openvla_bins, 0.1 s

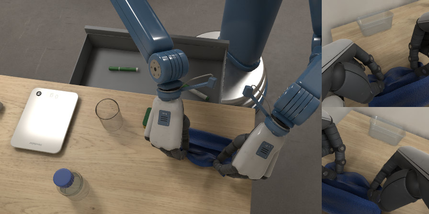R 69 128 940, 30 51 81, -34 85 -41, 0, tips 23 56 174, 23 77 176, 9 62 91, -14 59 81, -31 58 73. L 181 161 918, -36 29 88, 33 -85 42, 0, tips 26 -58 174, 34 -77 176, 10 -62 91, -14 -58 81, -31 -59 73. Camera 1816, -5 -46 -89

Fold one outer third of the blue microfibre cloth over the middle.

128 128 128 128 128 128 0 128 126 130 128 129 130 128 128 127 128 128 128 128 128 128 128 128 128 128 128 128 0 128 130 129 127 126 129 128 127 127 128 128 128 128 128 128
